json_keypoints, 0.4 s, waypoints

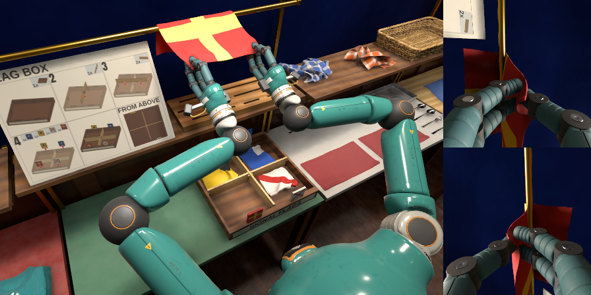R 605 -123 1422, 92 0 40, 40 0 -92, 0, tips 0 -7 146, 12 4 148, -12 6 147. L 604 70 1424, 91 4 41, -41 -3 91, 0, tips 0 9 146, 12 -2 147, -12 -3 147. Base. Camera -9 330 1795, 61 -35 -71, -48 -88 2
{"right": {"points": [494.9, -122.3, 1373.8, 601.0, -122.6, 1430.7, 609.0, -122.6, 1412.4], "thumb": [0.0, -6.8, 146.4], "index": [11.5, 4.5, 147.6], "middle": [-11.5, 5.6, 147.0]}, "left": {"points": [494.8, 65.2, 1375.0, 600.0, 69.7, 1433.4, 608.2, 70.3, 1415.2], "thumb": [0.0, 9.3, 145.9], "index": [11.5, -2.4, 147.1], "middle": [-11.5, -2.5, 147.4]}, "base": [0.0, 0.0, 0.000]}

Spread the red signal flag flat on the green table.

{"right": {"points": [442.7, -122.0, 1419.2, 552.8, -122.2, 1467.8, 559.4, -122.2, 1448.9], "thumb": [0.0, 7.0, 139.9], "index": [11.5, -7.0, 142.0], "middle": [-11.5, -4.1, 142.4]}, "left": {"points": [442.2, 69.7, 1421.0, 551.7, 70.3, 1471.1, 558.5, 70.5, 1452.3], "thumb": [0.0, -3.9, 139.5], "index": [11.5, 8.1, 141.9], "middle": [-11.5, 8.6, 142.2]}}
